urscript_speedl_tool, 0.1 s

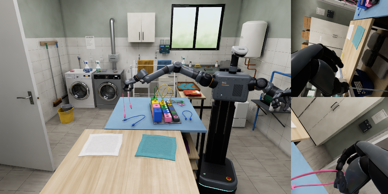R -174 473 1461, -30 94 18, -93 -25 -27, 0, tips 17 36 108, 24 51 109, 6 45 63, -14 43 56. L 827 416 957, -37 75 -55, 93 26 -26, 36, tips 17 -20 124, 26 -73 124, 6 -73 124, -15 -73 121. Base. Camera 736, 0 34 94, 100 0 0

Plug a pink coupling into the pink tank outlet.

speedl(in_tool([-0.001, 0.051, -0.195, -0.20, -0.01, 0.05]), a=5) # right
rq_move(255) # right
set_thumb([0.000, 0.000, 0.000]) # right
set_index([0.000, 0.000, 0.000]) # right
set_middle([0.000, 0.000, 0.000]) # right
set_ring([0.000, 0.000, 0.000]) # right
speedl(in_tool([0.000, 0.000, 0.000, 0.00, 0.00, 0.00]), a=5) # left
rq_move(158) # left
set_thumb([0.000, 0.000, 0.000]) # left
set_index([0.000, 0.000, 0.000]) # left
set_middle([0.000, 0.000, 0.000]) # left
set_ring([0.000, 0.000, 0.000]) # left
set_base([0.000, 0.000, 0.00])
